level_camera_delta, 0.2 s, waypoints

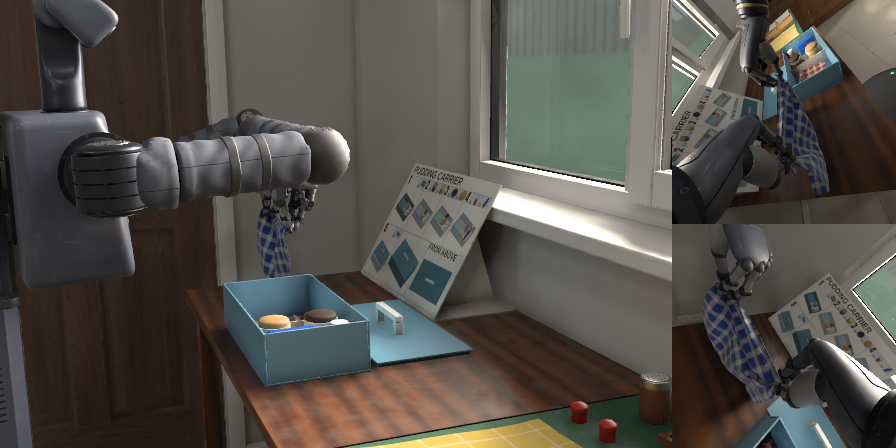R -101 323 1699, 0 100 0, 66 -1 75, 0, tips 14 37 125, 23 49 125, 7 48 126, -10 43 56, -22 42 51. L -163 327 1882, 0 100 0, -55 0 83, 0, tips 10 -38 122, 23 -44 123, 8 -51 128, -10 -43 56, -22 -42 51. Base. Camera 508, -1 19 98, 100 3 0

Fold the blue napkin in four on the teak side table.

R470519487499500500501t504531486i496485493m497485491r500500500l500500500 L470520489500499500500t508482492i495510495m496518489r499501499l500500500 B500500500
